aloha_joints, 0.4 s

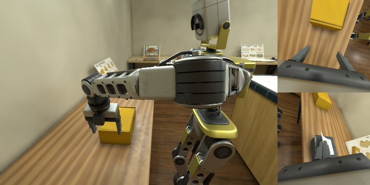R joints 127 121 -128 87 -49 77 -140, 304 -495 132, 53 66 -53, 74 -7 67, 0. L joints 113 52 -122 90 -65 71 -61, 481 264 172, -1 -21 -98, -100 2 0, 90. Torso joints 466. Base. Camera 318 681 517, 8 -91 -40, -100 -8 -1
[1.968, 0.905, -2.123, 1.579, -1.135, 1.235, -1.060, 0.81, 2.215, 2.108, -2.232, 1.517, -0.856, 1.339, -2.447, 0.00, 0.466, 0.000, 0.000, 0.000]

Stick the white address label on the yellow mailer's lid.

[1.968, 0.904, -2.123, 1.579, -1.135, 1.236, -1.060, 0.81, 2.184, 2.081, -2.059, 1.569, -0.858, 1.406, -2.298, 0.00, 0.466, 0.000, 0.000, 0.000]
